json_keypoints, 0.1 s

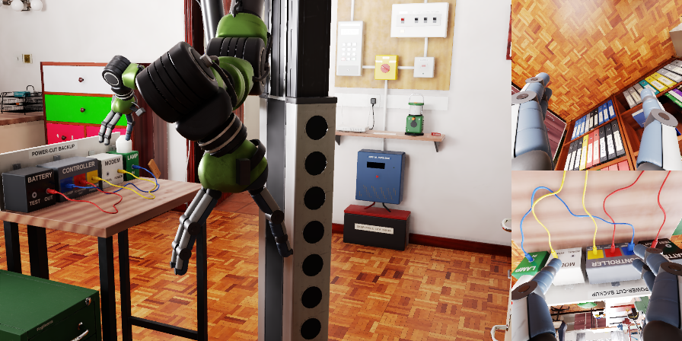R 299 -474 997, 22 -17 -96, 71 70 4, 105, tips 0 -61 146, 12 60 147, -12 60 147. L 316 716 1007, 0 0 -100, -100 0 0, 126, tips 0 75 145, 12 -74 147, -12 -74 147. Base. Camera 550 1373 1261, -37 -91 -20, -93 37 1
{"right": {"points": [272.7, -453.7, 1112.7, 255.2, -517.4, 994.7, 343.8, -429.9, 1000.2], "thumb": [0.0, -61.5, 145.7], "index": [11.5, 60.2, 146.7], "middle": [-11.5, 60.3, 146.7]}, "left": {"points": [316.1, 716.0, 1126.9, 242.8, 715.7, 1007.0, 388.9, 715.7, 1006.7], "thumb": [0.0, 75.2, 145.4], "index": [11.5, -74.1, 146.5], "middle": [-11.5, -74.1, 146.5]}, "base": [0.0, 0.0, 0.000]}

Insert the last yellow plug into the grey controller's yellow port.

{"done": true}
